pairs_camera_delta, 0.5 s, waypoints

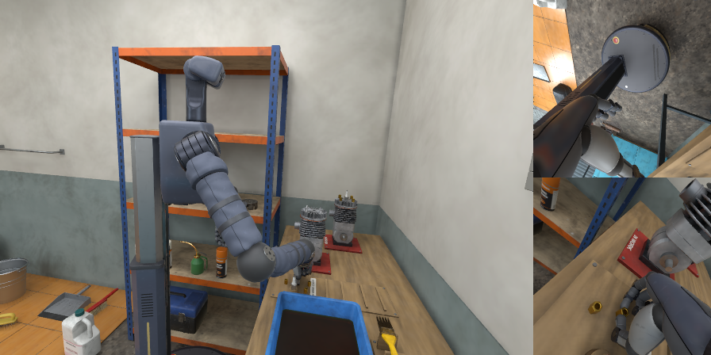R 123 422 1037, -5 98 19, 16 -18 97, 2, tips 18 34 106, 18 57 108, 6 44 67, -10 40 60, -21 39 54. L -157 267 1182, 40 56 -72, 63 -74 -22, 96, tips 15 12 123, 21 -106 124, 4 -106 125, -13 -107 122, -28 -104 102. Base. Camera 602, 5 -98 -18

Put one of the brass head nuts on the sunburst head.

R: position x=+6 y=-88 z=-13 rotation rx=+0.1 ry=-1.5 rz=+0.0 grip=-2 thumb thumb_x=+1 thumb_y=+9 thumb_z=-4 index index_x=+2 index_y=-10 index_z=-6 middle middle_x=+0 middle_y=+0 middle_z=-4 ring ring_x=+0 ring_y=+1 ring_z=-3 little little_x=+0 little_y=+1 little_z=-3 | base forward=+0 left=+0 turn_left=+0.0
